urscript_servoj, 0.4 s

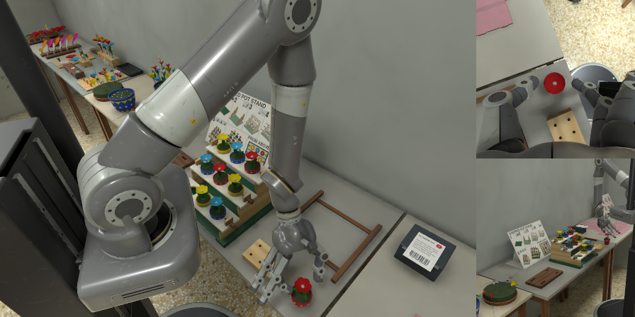R joints -16 49 0 133 -93 34 -93, 400 -46 121, 5 -49 -87, -100 -9 -1, 63, tips 0 -44 176, 30 125 157, 0 42 178, -30 125 157. Torso joints 928. Base. Camera 185 -384 856, 15 76 -63, 97 -25 -6
servoj([-0.2746, 0.8617, -0.0028, 2.3281, -1.6312, 0.5926, -1.6161])
rq_move(149)
set_thumb([0.000, -0.044, 0.176])
set_index([0.030, 0.125, 0.157])
set_middle([0.000, 0.042, 0.178])
set_ring([-0.030, 0.125, 0.157])
set_torso([0.928])
set_base([0.000, 0.000, 0.0000])

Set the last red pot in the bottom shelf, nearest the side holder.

servoj([-0.3014, 1.0205, -0.0199, 2.2424, -1.7310, 0.5774, -1.4734])
rq_move(140)
set_thumb([0.000, -0.047, 0.176])
set_middle([0.000, 0.045, 0.178])
set_base([0.000, 0.000, 0.0006])
